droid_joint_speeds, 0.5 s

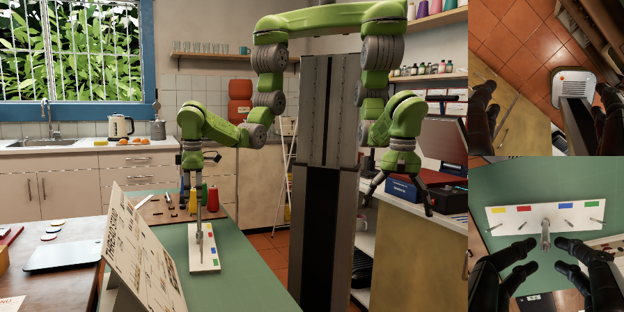R joints 12 -1 34 81 120 148 72, 484 -282 176, 0 0 -100, 82 58 0, 23, tips 19 -20 146, 18 19 147, -18 19 146, -18 -19 147. L joints 18 -39 64 90 64 -152 136, 358 288 207, 0 0 -100, 0 -100 0, 126, tips 18 74 147, 18 -74 147, -18 -74 147, -18 74 147. Torso joints 847. Base. Camera 1263 288 484, -86 -47 -18, -48 88 1

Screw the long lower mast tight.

[-0.07, -0.10, 0.28, -0.26, 0.13, -0.15, -1.70, 0.82, 0.000, 0.000, 0.000, 0.000, 0.000, 0.000, 0.000, 0.000, 0.000, 0.000, 0.000, 0.000, 0.00, 0.00, 0.00, 0.00, 0.00, 0.00, 0.00, 0.00, 0.000, 0.000, 0.000, 0.000, 0.000, 0.000, 0.000, 0.000, 0.000, 0.000, 0.000, 0.000, 0.000, 0.000, 0.000, 0.000]
